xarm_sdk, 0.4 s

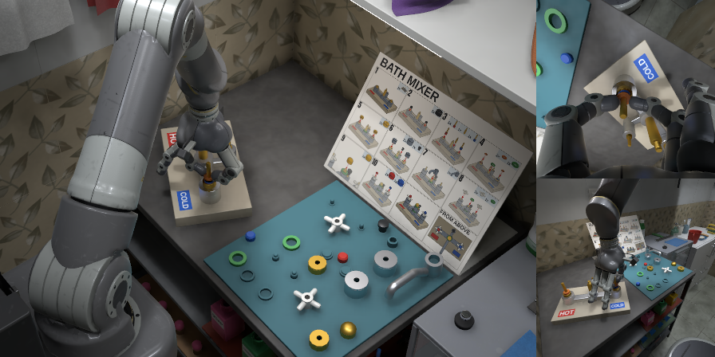R 519 315 96, 0 0 -100, -35 94 0, 14, tips 0 -22 158, 30 100 174, 0 15 160, -30 106 172. Base. Camera -219 -719 1343, 47 53 -71, 75 -66 0
arm.set_servo_cartesian([519.2, 315.5, 95.6, 180.0, -0.2, -159.3])
arm.set_gripper_position(78)
arm.move_thumb(0.0, -22.0, 157.9)
arm.move_index(30.3, 100.3, 173.9)
arm.move_middle(0.0, 15.4, 159.9)
arm.move_ring(-30.3, 105.8, 171.7)
base.move(0.0, 0.0, 0.0)

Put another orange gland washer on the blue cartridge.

arm.set_servo_cartesian([520.0, 315.0, 88.4, 179.9, -0.1, -159.3])
arm.set_gripper_position(1)
arm.move_thumb(0.0, -19.1, 156.6)
arm.move_index(30.3, 100.2, 174.0)
arm.move_middle(0.0, 10.5, 157.5)
arm.move_ring(-30.3, 109.8, 168.9)
